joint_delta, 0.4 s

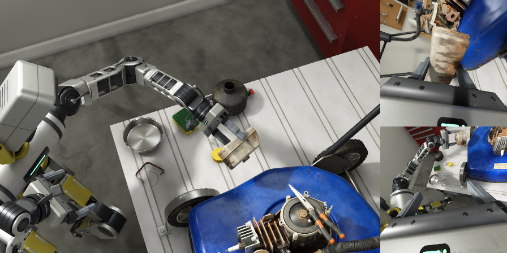R joints 97 40 -38 109 -60 89 21, 327 -69 550, 11 76 -64, 92 -32 -23, 110. L joints 26 63 -13 106 59 -43 113, 577 361 318, 91 -21 -36, -39 -11 -91, 62. Torso joints 259. Camera 966 -480 1823, -30 46 -83, 89 45 -7

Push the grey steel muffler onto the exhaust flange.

R500501501501500500500500 L583420438397665627215490
